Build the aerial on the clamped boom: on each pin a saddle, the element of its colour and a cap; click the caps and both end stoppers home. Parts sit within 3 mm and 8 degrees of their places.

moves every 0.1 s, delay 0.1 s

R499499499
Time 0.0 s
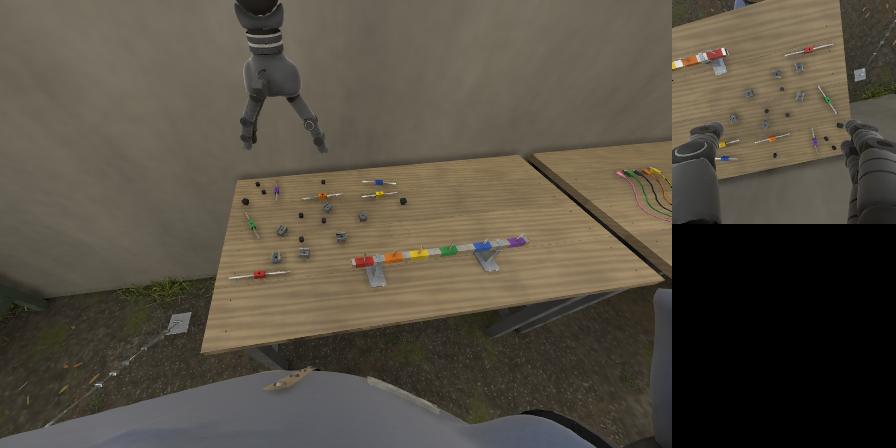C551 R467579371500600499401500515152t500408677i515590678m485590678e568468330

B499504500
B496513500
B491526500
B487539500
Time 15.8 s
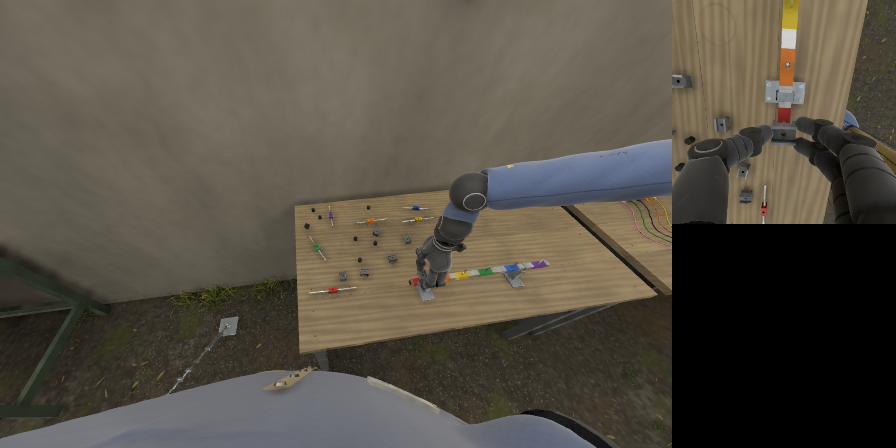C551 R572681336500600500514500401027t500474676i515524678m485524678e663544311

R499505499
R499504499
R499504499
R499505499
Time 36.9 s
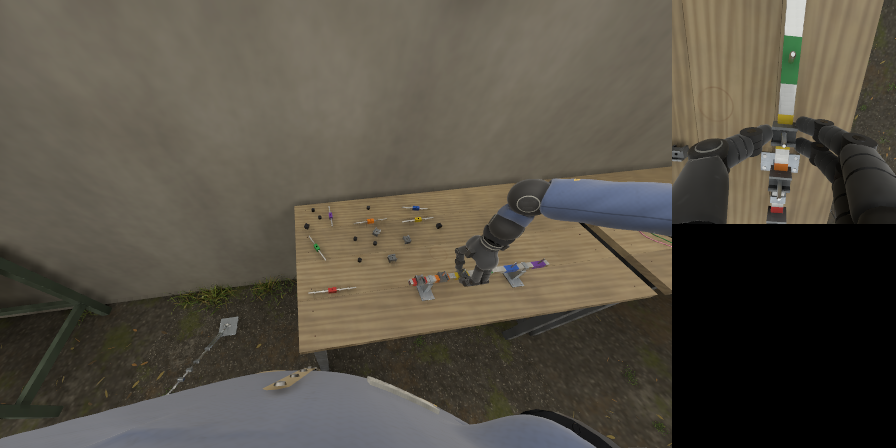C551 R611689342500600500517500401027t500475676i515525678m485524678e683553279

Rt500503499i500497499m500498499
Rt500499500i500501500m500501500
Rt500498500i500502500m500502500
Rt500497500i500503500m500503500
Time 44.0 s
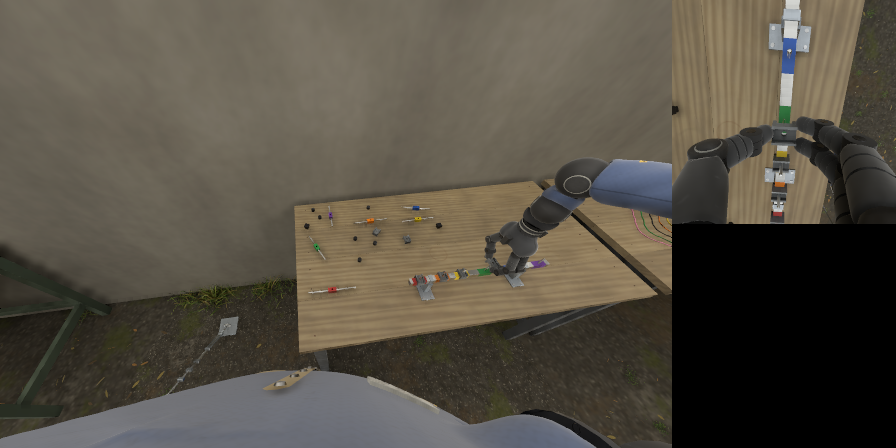C551 R633676346500600500515500401027t500475676i515525678m485525678e689546264

R498504499
R499502499
R499501499
hold
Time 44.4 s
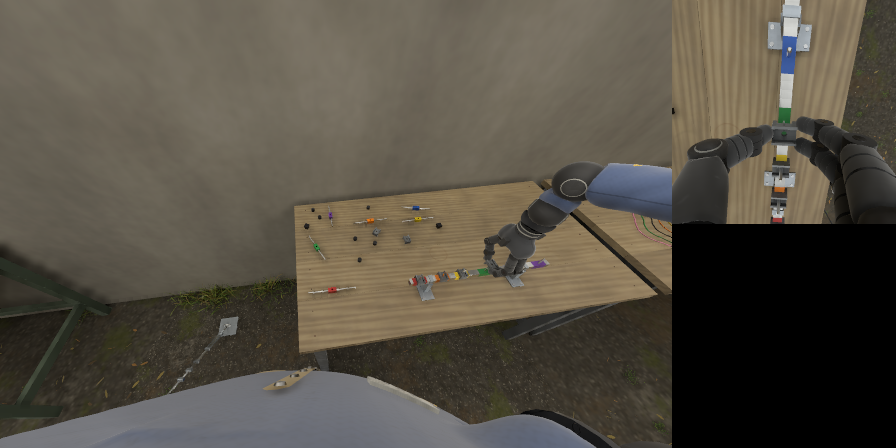C551 R634678346500600500515500401027t500475676i515525678m485525678e689547264

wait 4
R498498499
hold
hold
hold
R499499500500501500500
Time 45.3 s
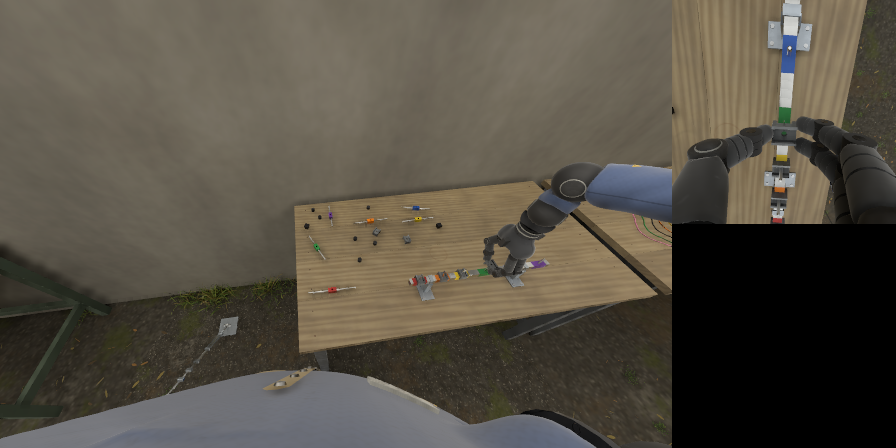C551 R633679346500600500515500401027t500475676i515525678m485525678e689547264

R499500500500502500500
R499501499500502500500
R499501499
R498502499
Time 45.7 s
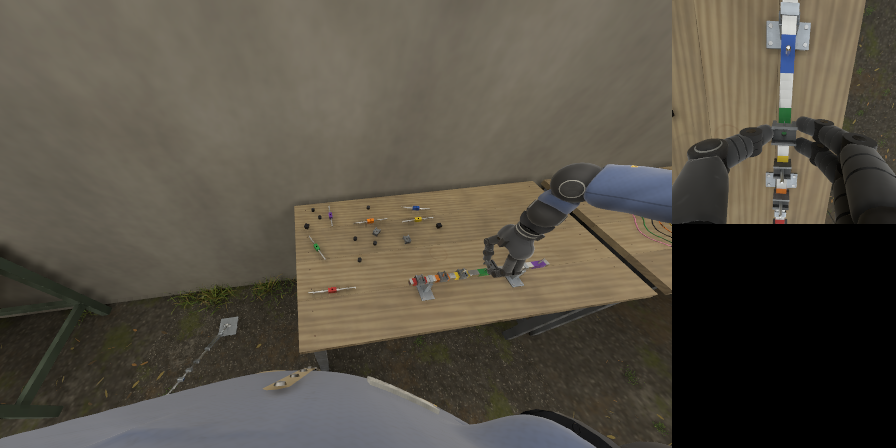C551 R633679346500600500513500401027t500475676i515525678m485525678e688548265

R498502499
R499503499
R499503499
R499504499
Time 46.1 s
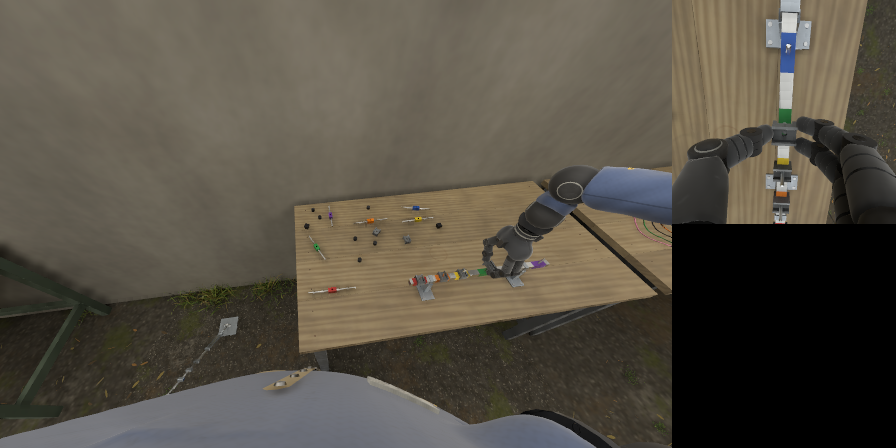C551 R633681346500600500513500401027t500475676i515525678m485525678e688548265

R498505499
R498505499
R499504499
R499503499
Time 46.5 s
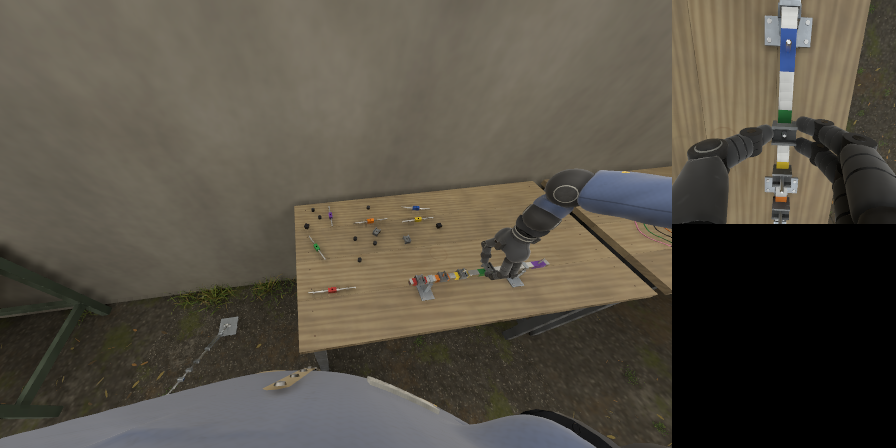C551 R633684346500600500513500401027t500475676i515525678m485525678e688549266

R499504499
R499504499
R499504499
R499504499
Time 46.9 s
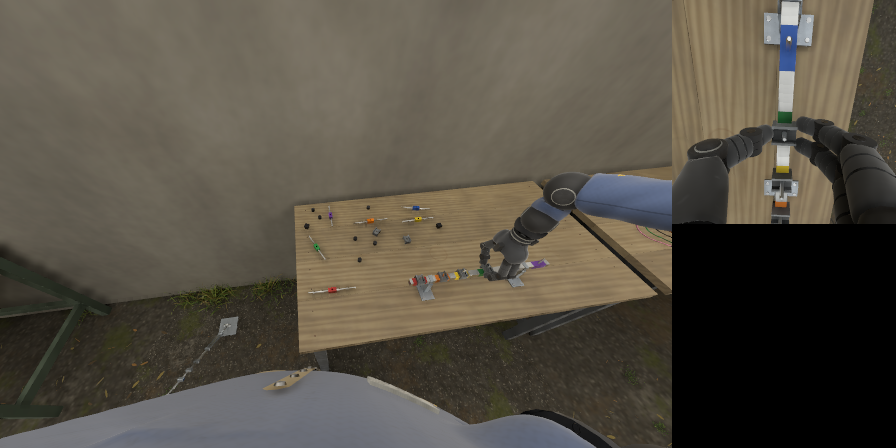C551 R633686346500600500513500401027t500475676i515525678m485525678e688550266

R499505499e499500503
R499504499
hold
hold
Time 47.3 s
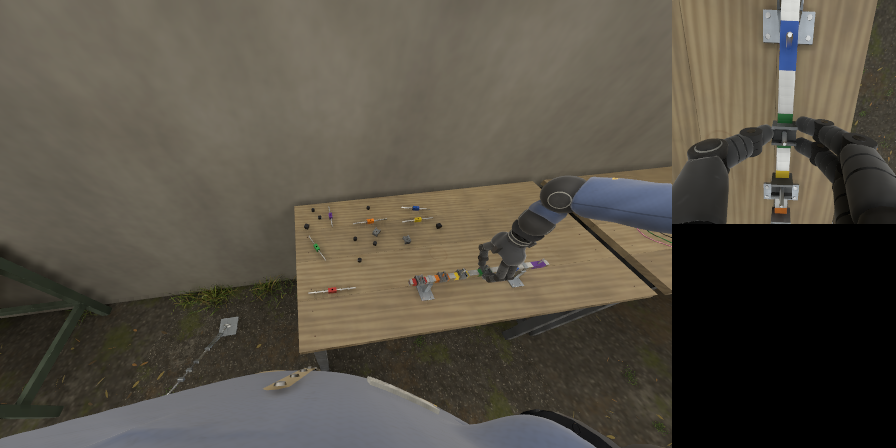C551 R633689346500600500513500401027t500475676i515525678m485525678e688551268

hold
Rt500504499i500496499m500496499
Rt500501500i500499500m500499500
Rt500499500i500501500m500501500
Rt500498500i500503500m500503500
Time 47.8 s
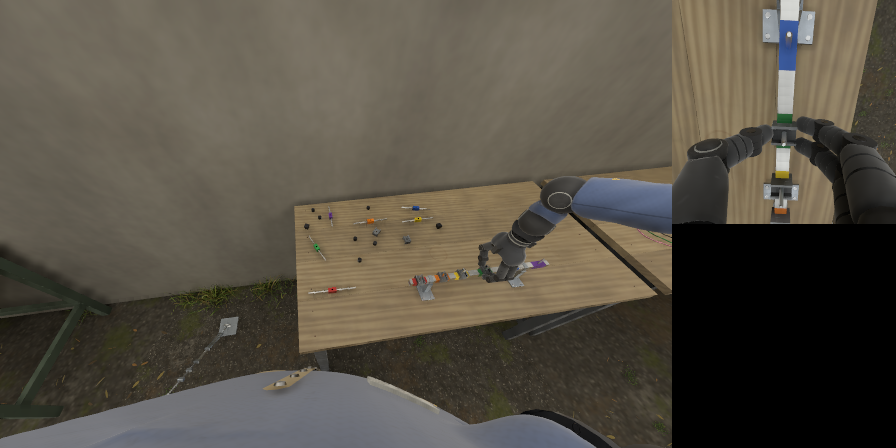C551 R633689346500600500513500401028t500474676i515525678m485525678e688551267

Rt500498500i500503500m500503500
hold
Rt500498500
Ri500501500m500501500
R498495500t500497500i500503500m500503500
R498485500t500497500e503504492
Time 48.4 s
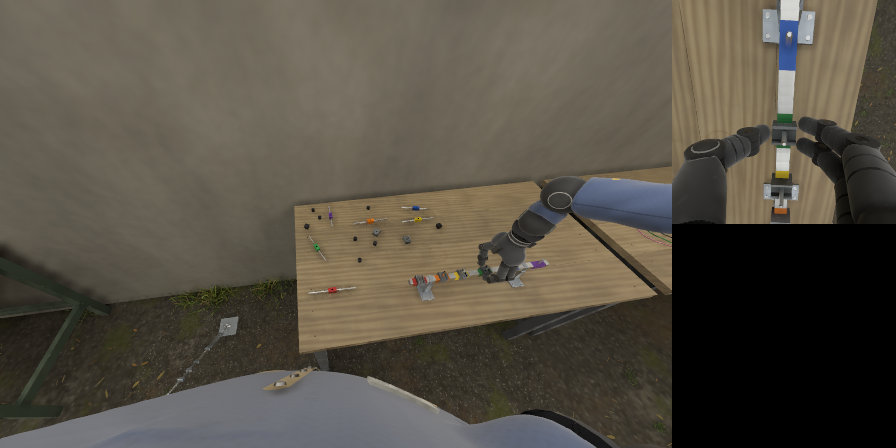C551 R633689346500600500513500401035t500471677i515528678m485528678e688551267

R493475503500501500500e502505494
R478470513500503500500
R461473525500505500500
R449488533499509500500
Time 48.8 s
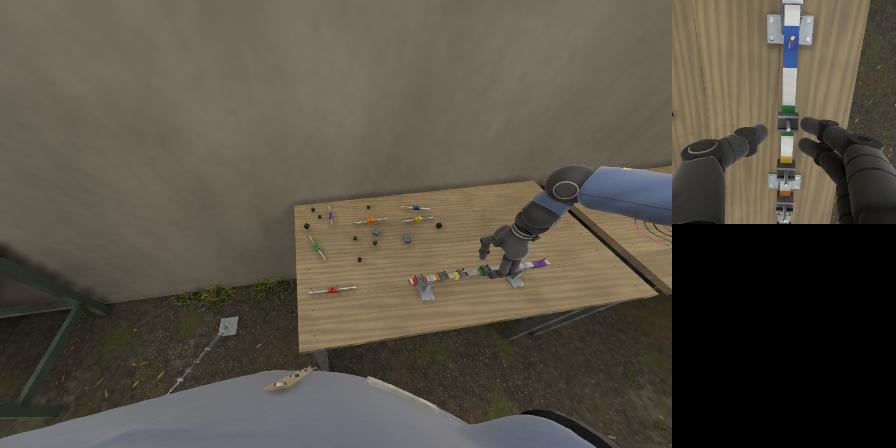C551 R629680349500600501511501401040t500468677i515531678m485531678e687550268

R444502536499513500500e472499562
R443509537500515500500e469504561
R444511536500515500500e467508558
R445512534500515500500e465511555
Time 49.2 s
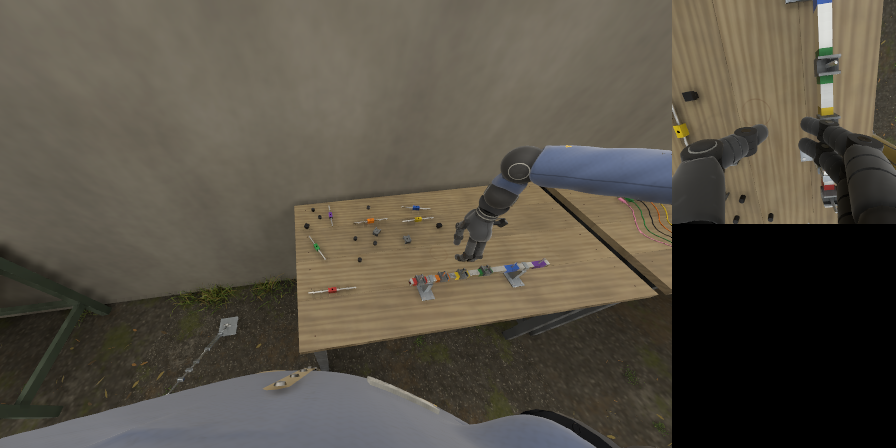C551 R608679363500600500494500400041t500468677i515531678m485531678e677549292

R446511535501515500500e464511551
R444511536501515500500e462514549
R444511535501515500500e460516546
R444511536501515501500e458516543
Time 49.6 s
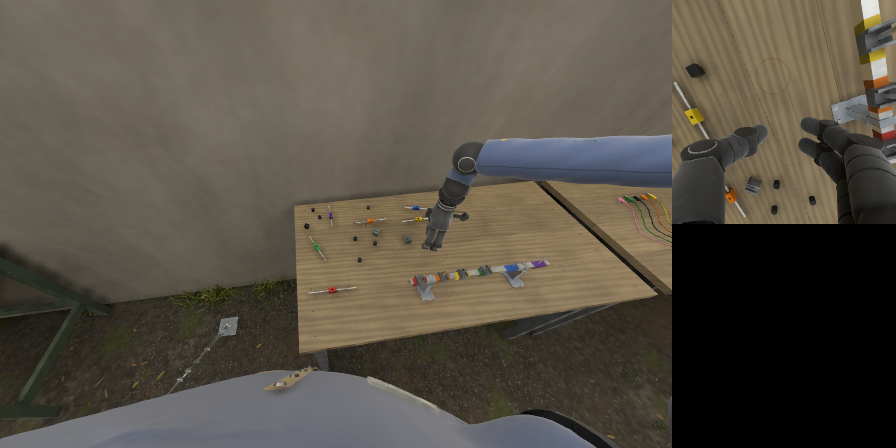C551 R585685378500600499472499404041t500468677i515531678m485531678e660553316

R445512535501515501500e456516541
R445512536501515500500
R447512534501513500500e451515537
R451510531501510500500e452507533
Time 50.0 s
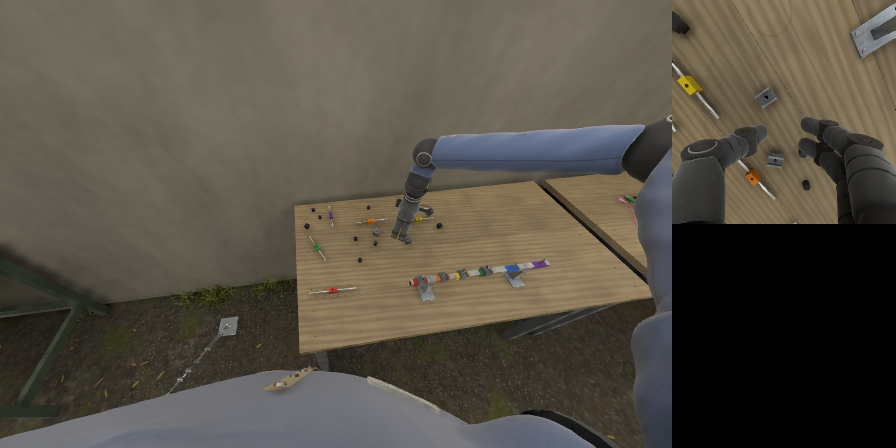C551 R562691393500600499451499413041t500468677i515531678m485531678e640560334

R461510525501507500500
R474510516
R486510508
R495510503501500500500
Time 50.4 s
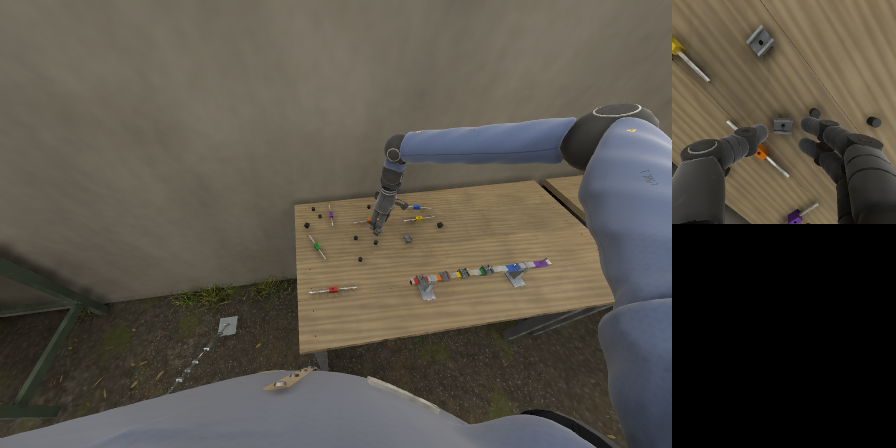C551 R546694404500600499442499419041t500468677i515531678m485531678e624562344

R498507500
R499505499
R499503499
hold
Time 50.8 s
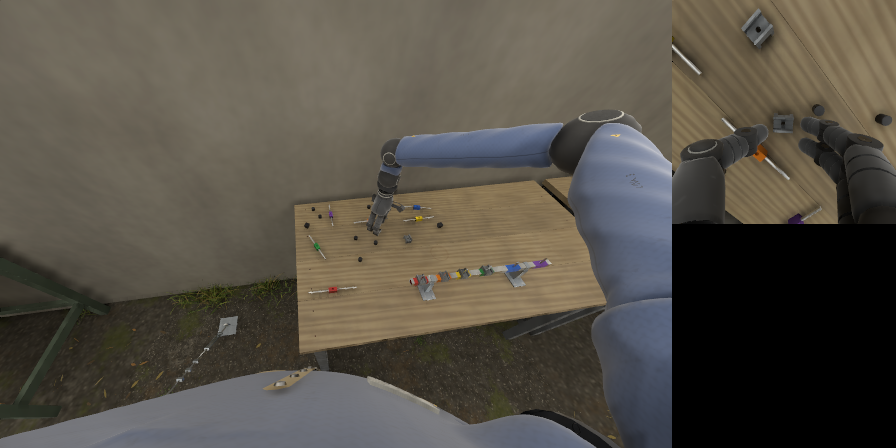C551 R544698405500600500442500419041t500468677i515531678m485531678e622564346

R499500499
hold
hold
hold
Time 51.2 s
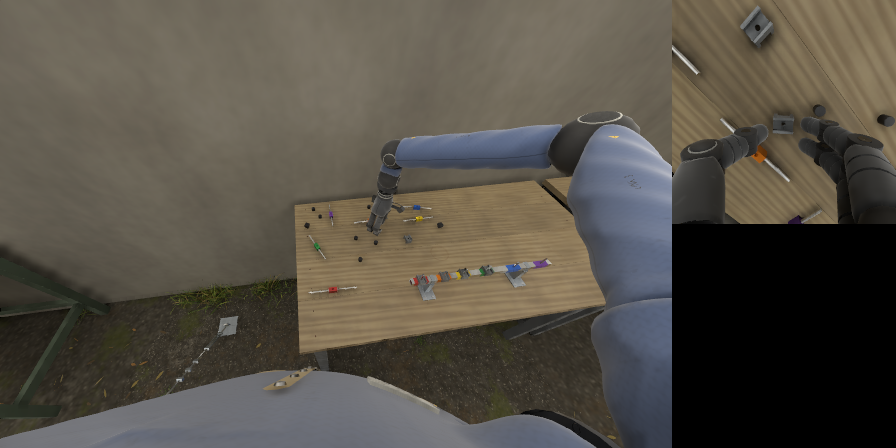C551 R544699405500600500442500419041t500468677i515531678m485531678e622565346

R499502499
R500507499
R500513499500499500500
R500516499t500504500i500496500m500496500
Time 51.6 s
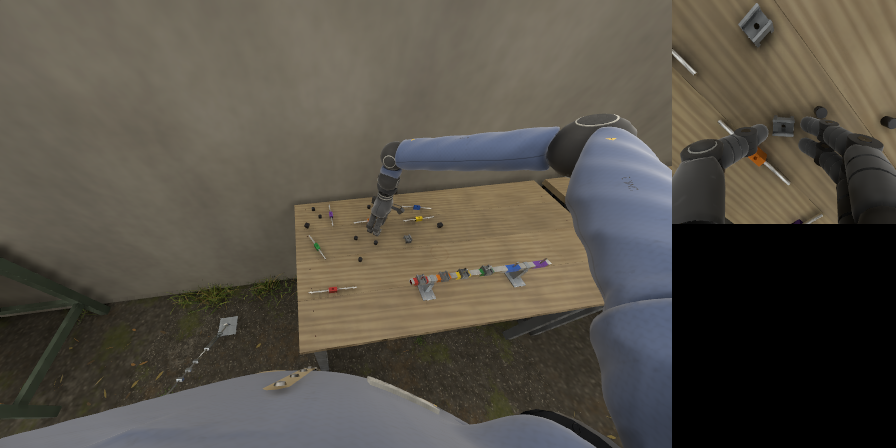C551 R544701405500600500442500419041t500468677i515531678m485531678e622566346

R499514499t500505500i500495500m500495500
R499509499t500505500i500495500m500495500
R499504499t500505500i500495500m500495500
Rt500505500i500495500m500495500
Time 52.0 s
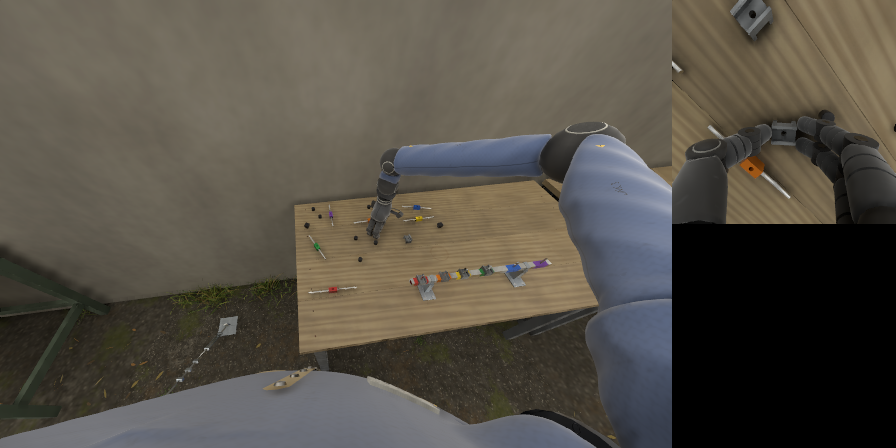C551 R544707405500600500443500418030t500473677i515526678m485526678e621570346

Rt500499500i500499500m500499500
Rt500503499i500498499m500498499
Rt500506497i500496498m500496498
Rt500509497i500495498m500494498
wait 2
R503489497t500507498
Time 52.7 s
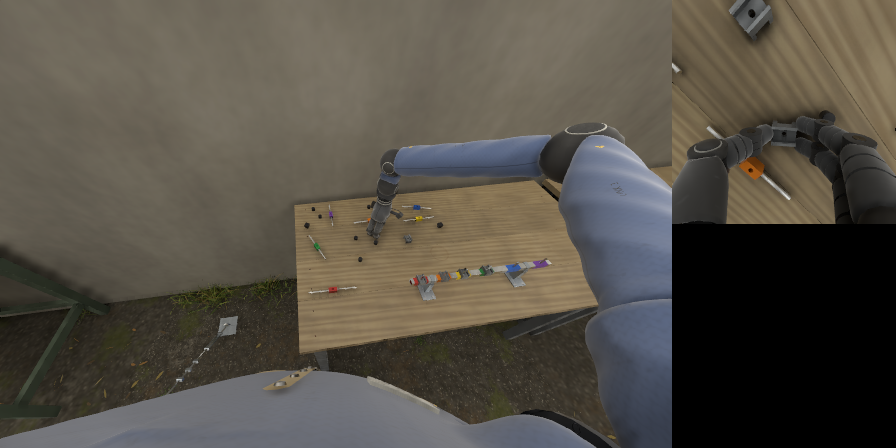C551 R544707405500600500443500418027t500474676i515524678m485524678e621570346

R509480494500499500500
R527476486500497500500
R543479477500494500500e540483477
R554481472500491500500e547480470
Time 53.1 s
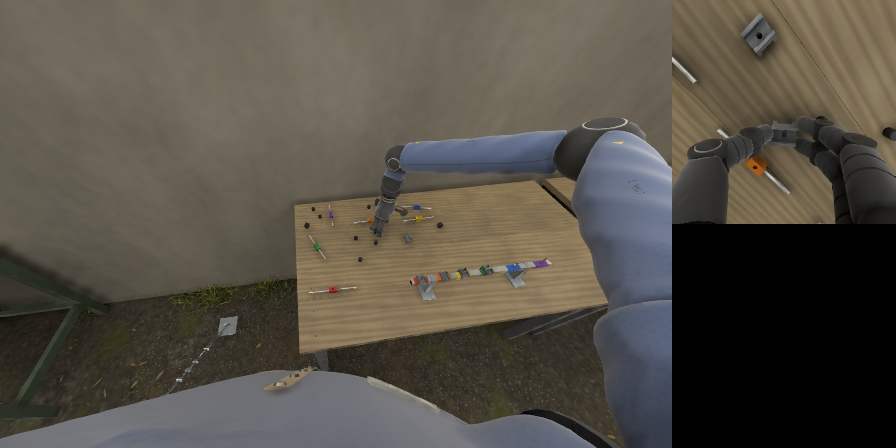C551 R550701402500600500444500417027t500474676i515524678m485524678e627566342

R556483471500489500500e546482468
R557484471500488500500e547484464
R556485471499488500500e545486461
R555484471499488500500e541485460
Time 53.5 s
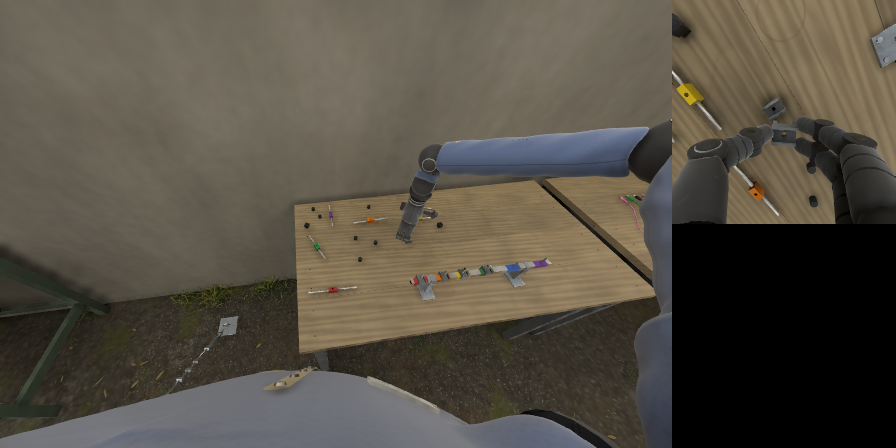C551 R573695391500600501457501410027t500474676i515524678m485524678e647558328

R555485471499488499500
R555484471499488499500
R556484472499488499500
R556485471500488500500e534489451
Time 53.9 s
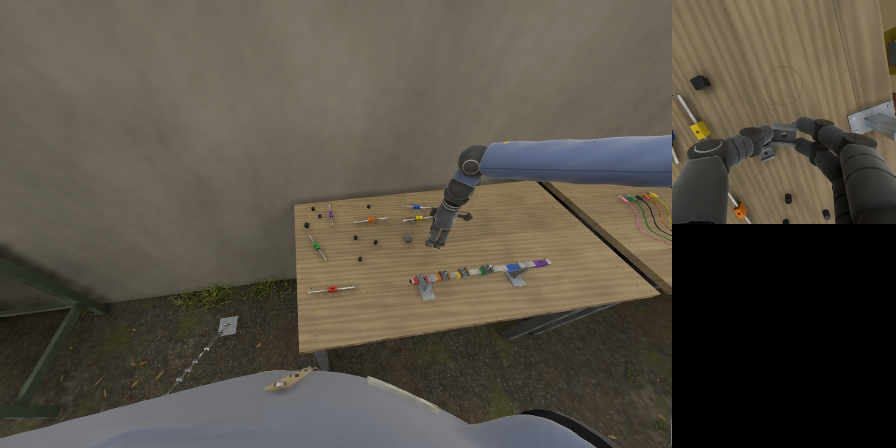C551 R597688379500600500474500403027t500474676i515524678m485524678e665551310

R556484472500488500500e531489451
R555483471499488500500e529492450
R554484472499488499500e525494452
R555485472500488499500e523497450
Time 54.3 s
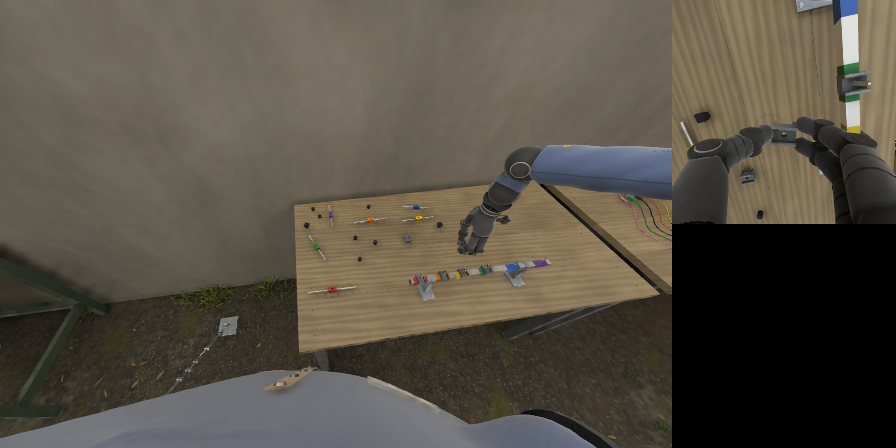C551 R621682368499600500492500400027t500475676i515524678m485524678e678547288

R555485471500488499500e521498449
R553484473500489499500e518498451
R548486475500491499500
R539489480499494499500
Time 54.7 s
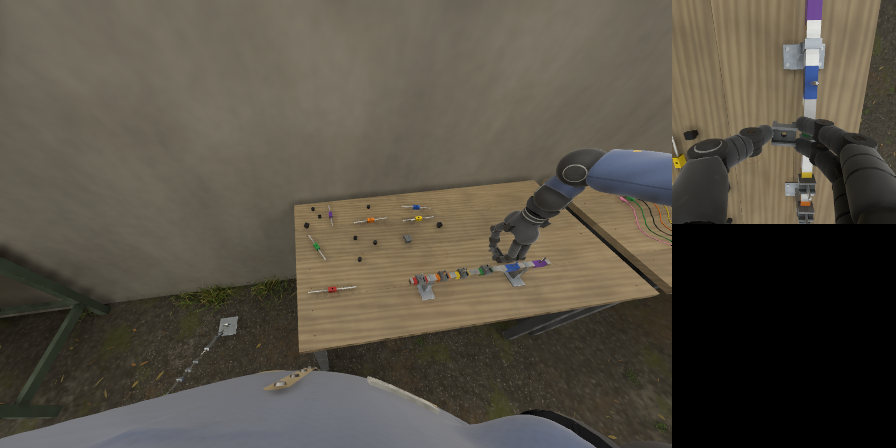C551 R647675355500600501511501401027t500475676i515524678m485524678e689545261

R527494485
R516500492
R508505496
R502506498500500500500
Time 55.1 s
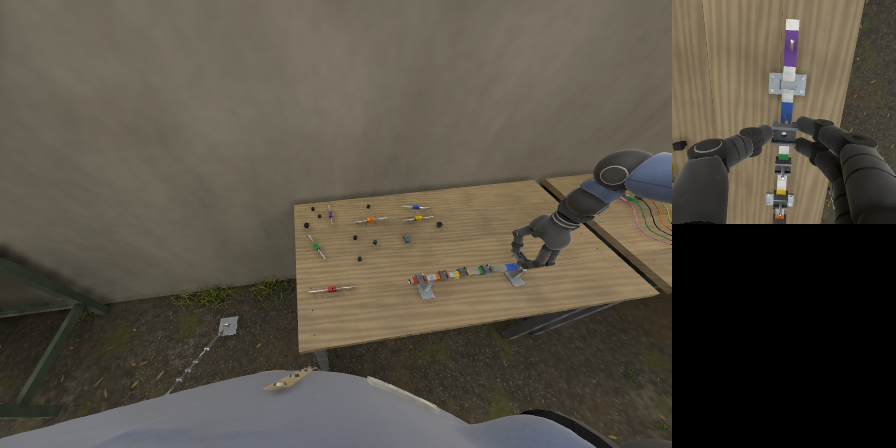C551 R658674350500600500515500401027t500475676i515524678m485524678e691546255

R499505498
R499503498
R499502499
hold
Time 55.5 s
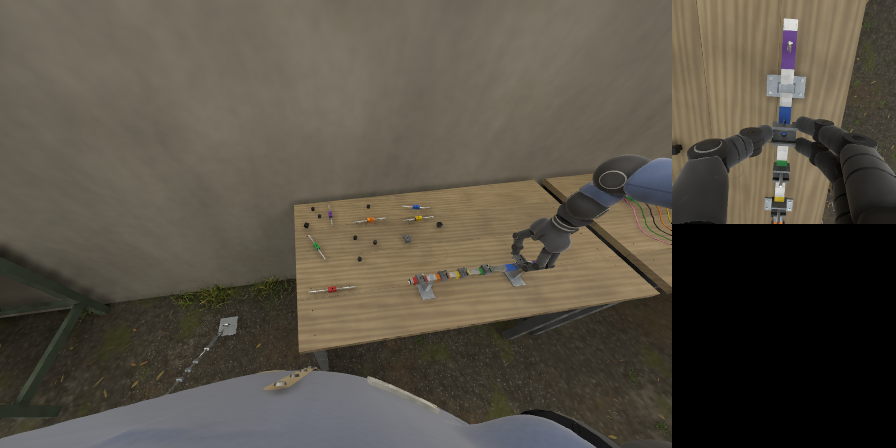C551 R659676350500600500515500401027t500475676i515524678m485524678e691547255

hold
R498499499
hold
hold
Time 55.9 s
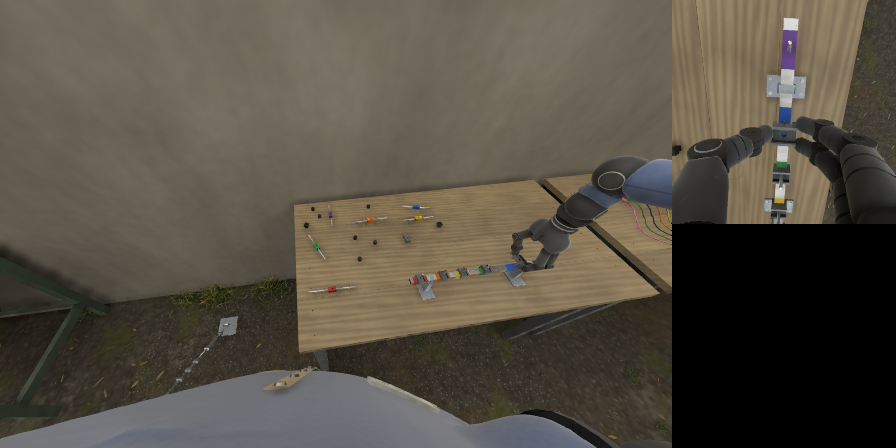C551 R659677350500600500515500401027t500475676i515524678m485524678e691547255

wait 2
R500500499500499500500
R500501499
R500501499
R499501499
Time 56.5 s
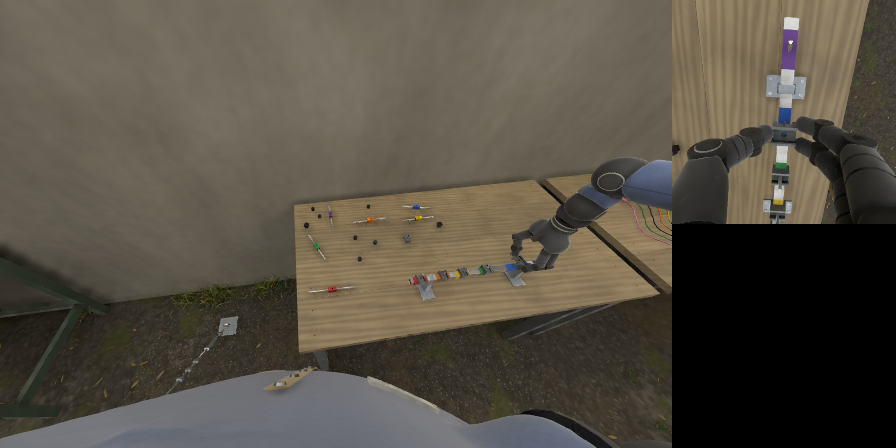C551 R659678350500600500516500401027t500475676i515524678m485524678e691548255

R499502499
R498502499
R499503499e500508501
R499504499
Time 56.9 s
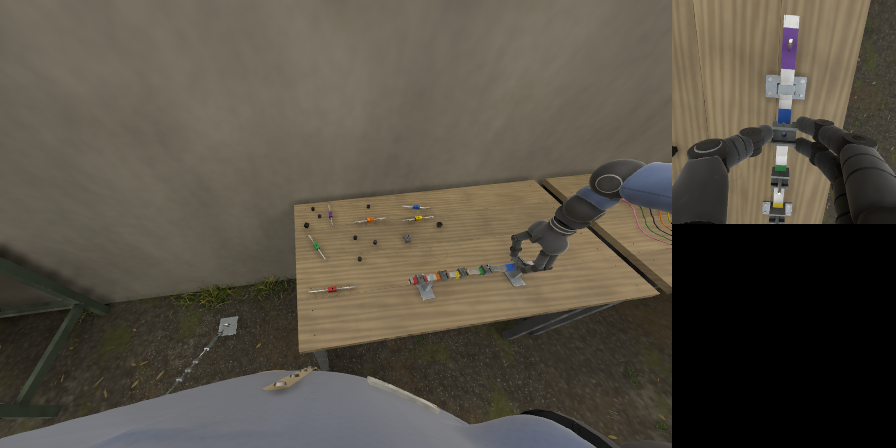C551 R659679350500600500515500401027t500475676i515524678m485524678e691548256

R499505499
R499503500
R499504499
R498504499
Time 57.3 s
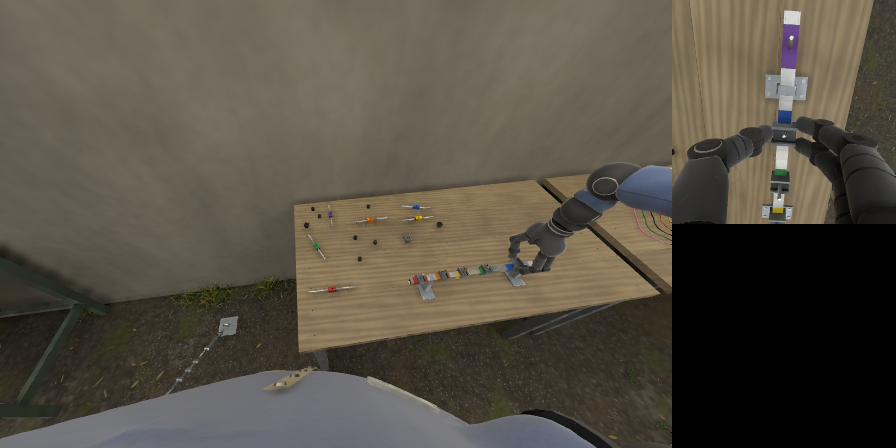C551 R659682350499600500515500401027t500474676i515524678m485524678e691550256

R498504499
R499504499
R499504499
R498504499
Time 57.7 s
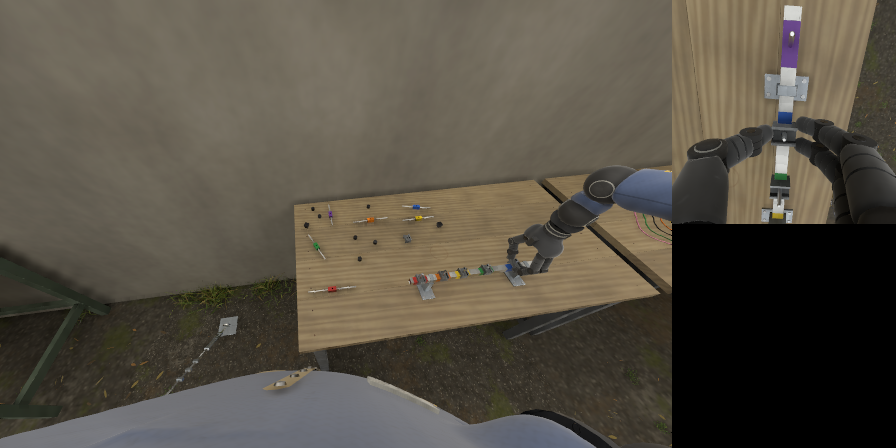C551 R659684350500600500515500401027t500474676i515524678m485524678e691551257

R498504499
R499503499
R499501499
hold
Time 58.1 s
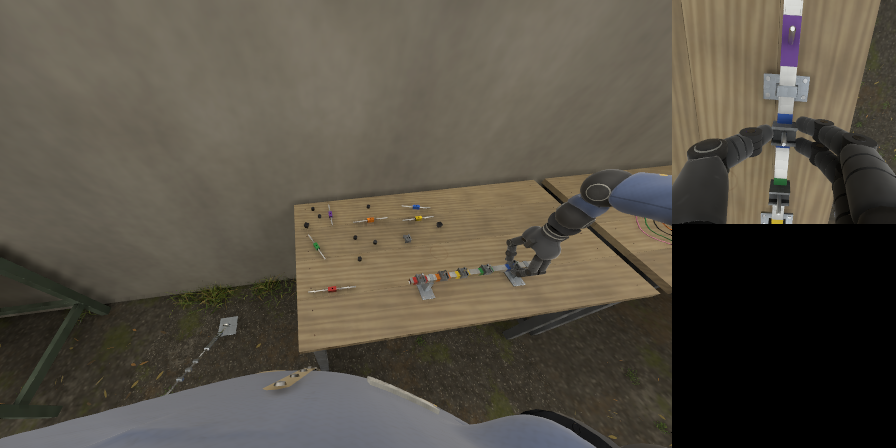C551 R659686350500600500515500401027t500474676i515524678m485524678e691552257

hold
Rt500506499
Rt500503499i500498499m500498499
Rt500499500i500501500m500501500
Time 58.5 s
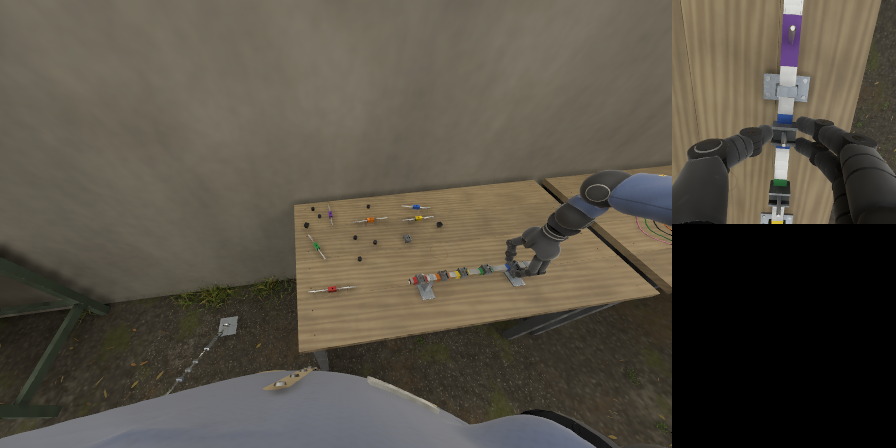C551 R659687350500600500515500401029t500474676i515525678m485525678e691552257

Rt500498500i500502500m500502500
Rt500497500i500503500m500503500
hold
Rm500502500
Rt500499500i500501500
Rt500498500i500502500m500502500
R498490500t500497500i500503500m500503500
R497479500
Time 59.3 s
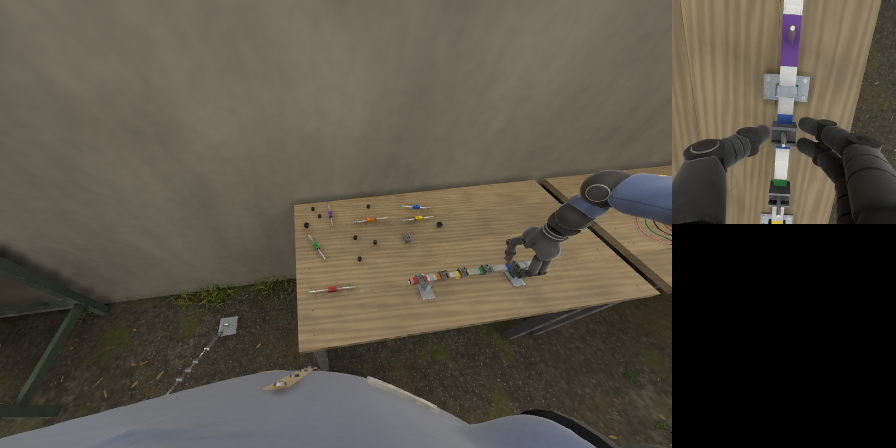C551 R659687350500600500515500401036t500470676i515528678m485529678e691552257

R484471507
R466470517
R451481526500499499500
R444497531e483494552
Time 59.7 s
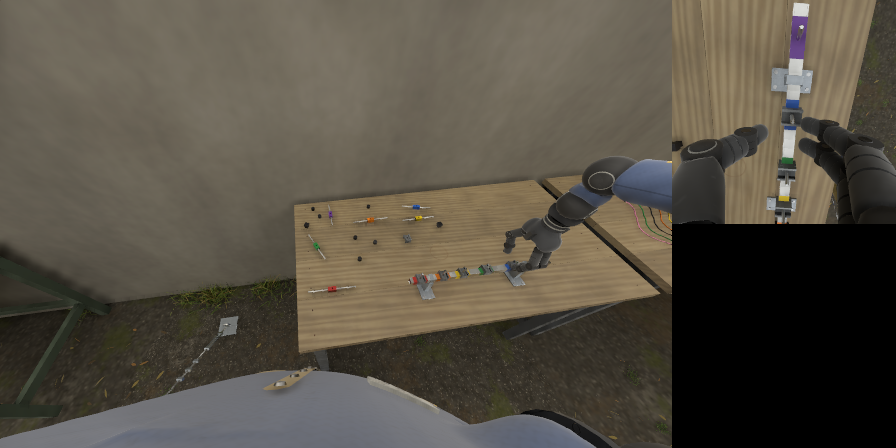C551 R653677353499600501515501401041t500468676i515531678m485531678e690549260

R441509532e479499557
R441513532500499500500e477503556
R442514530e475507553
R441513531e472507553
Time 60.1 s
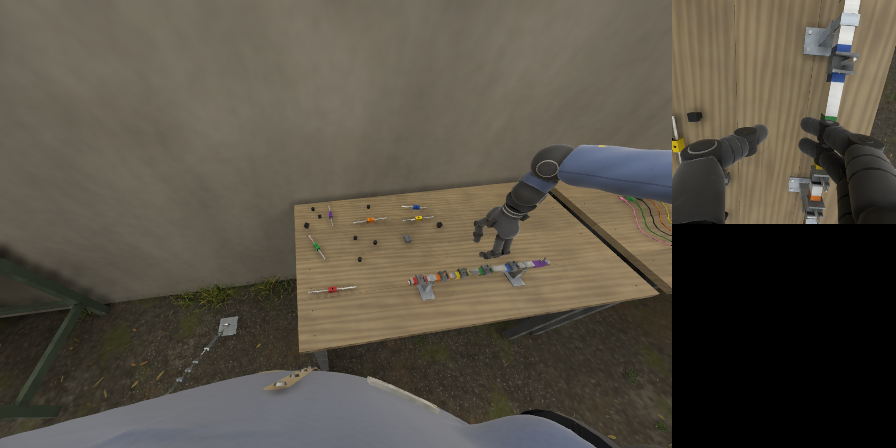C551 R630680366501600500517500401041t500468676i515531678m485531678e682548282

R441513530500499501500e469510553
R441512531e465510552
R441514531501499500500
R442515530
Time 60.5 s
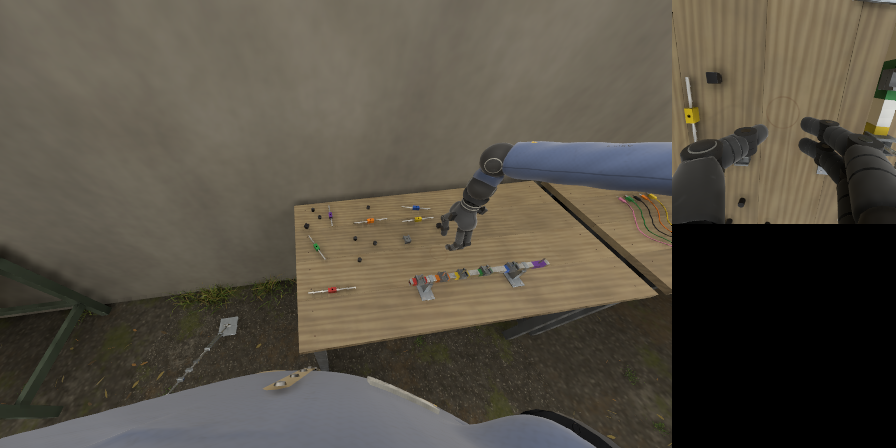C551 R605687380500600499518499402041t500468676i515531678m485531678e668551306

R446510529501499500500
R453512524e465511537
R464512518
R477511511
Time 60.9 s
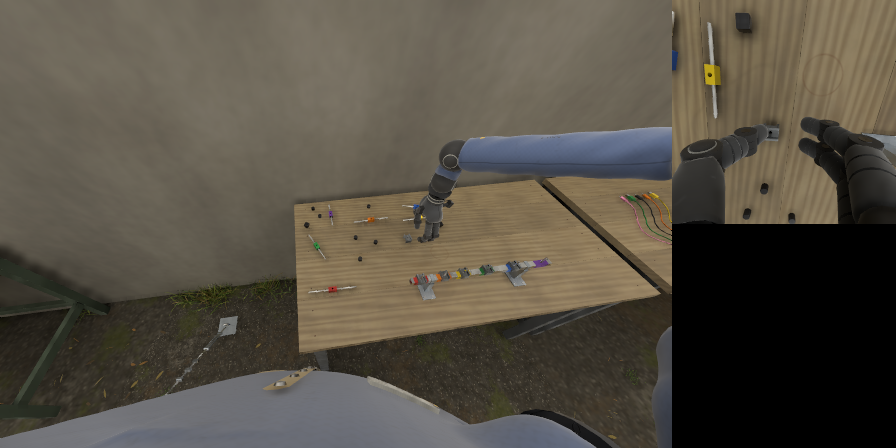C551 R581693392500600499519499402041t500468676i515531678m485531678e649557327

R489512504
R497508501
R500505500
R500503499
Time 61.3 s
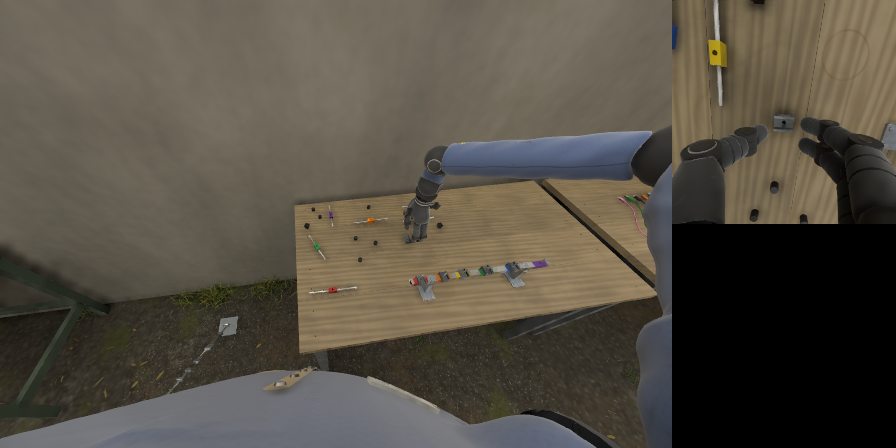C551 R577698394500600500519500402041t500468676i515531678m485531678e647560329

R499502499
R498501499
hold
hold
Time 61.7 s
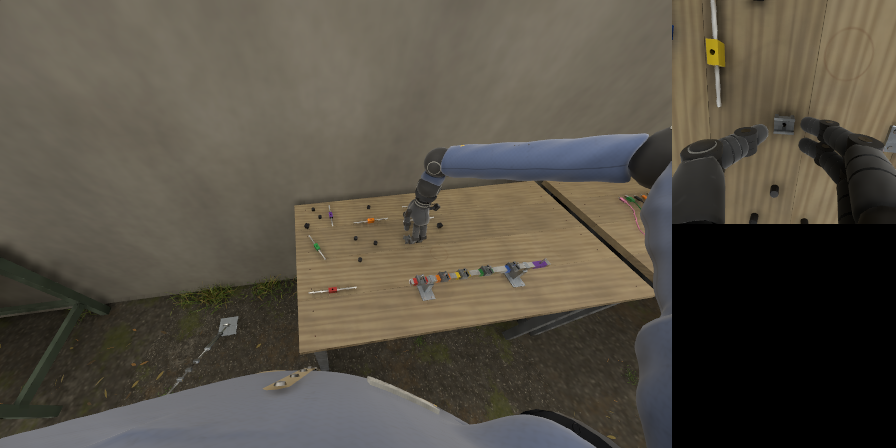C551 R577700395500600500519500402041t500468676i515531678m485531678e646561329

hold
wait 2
R500499499
hold
hold
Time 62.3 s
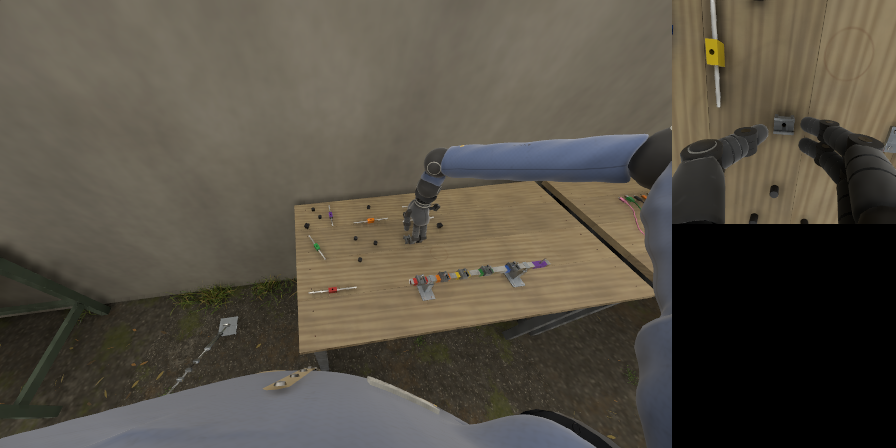C551 R577700394500600500519500402041t500468676i515531678m485531678e646561329

hold
R499502499
R499506498
R499512498500501500500
R499516499t500504500i500496500m500496500
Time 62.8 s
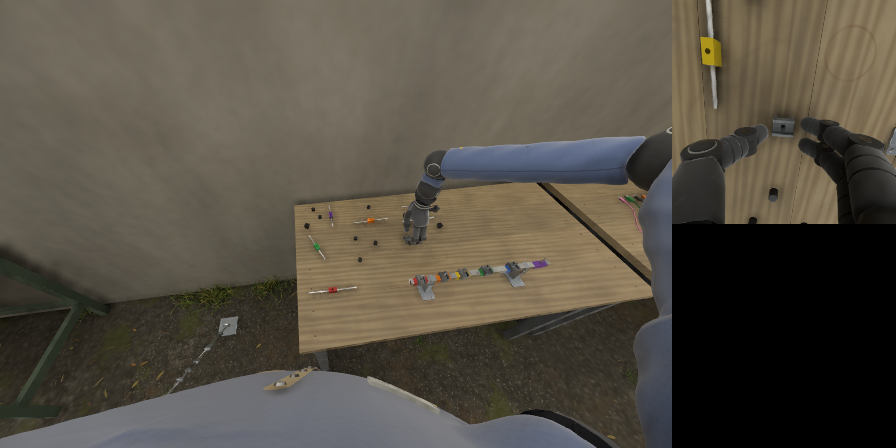C551 R577702394500600500519500402041t500468676i515531678m485531678e646562329

R499514500t500505500m500495500
R499509500500500500500i500496500m500495500
R499504499t500505500i500496500m500495500
Rt500505500i500496500m500495500
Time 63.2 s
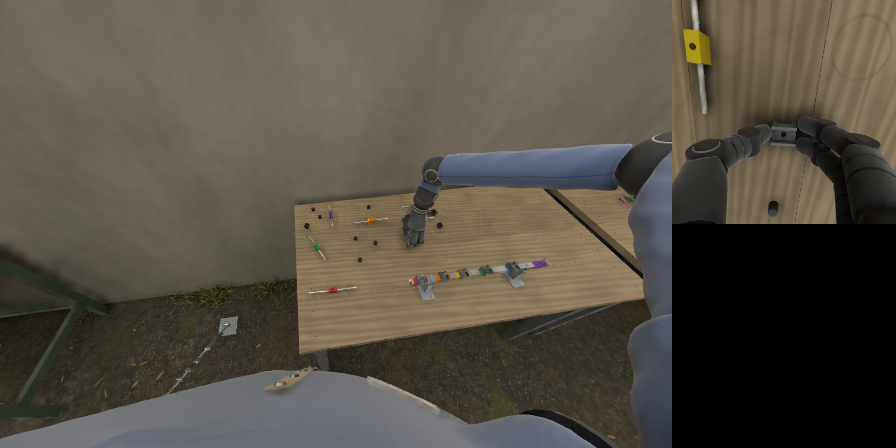C551 R577708394500600500518500402032t500472676i515527678m485526678e645566329

Rt500501500i500496500m500499500
Rt500501500i500499500m500499500
Rt500504498i500498499m500497499
Rt500508497i500496498m500494498
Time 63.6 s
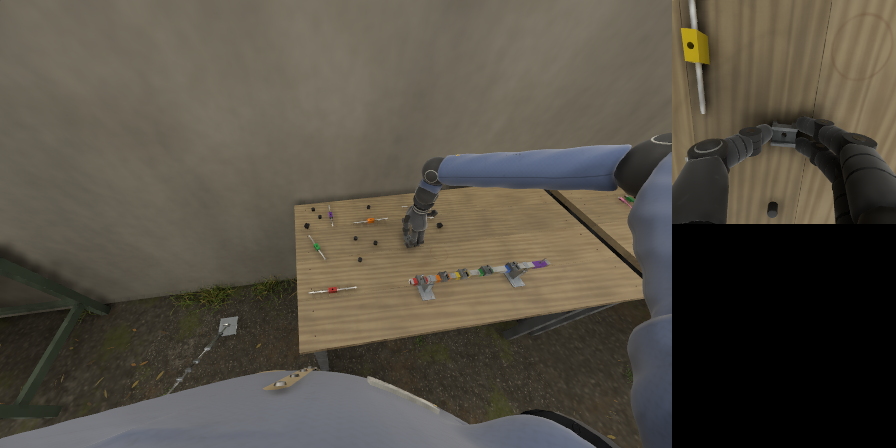C551 R577708394500600500518500402029t500473677i515525678m485525678e645566330

R499497499t500508497i500495498
R501488498m500494498
R506478496t500507498
R524471490
